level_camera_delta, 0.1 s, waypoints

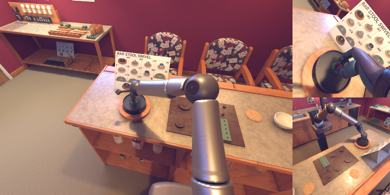R -85 675 622, -1 100 2, -20 -2 98, 8, tips 16 33 124, 24 55 124, 6 58 124, -10 43 56, -22 42 51. Base. Camera 773, 0 73 68, 100 0 0

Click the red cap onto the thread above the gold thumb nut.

R500502500499500499492t501526490i498491497m499488495r500500500l500500500 B500500500
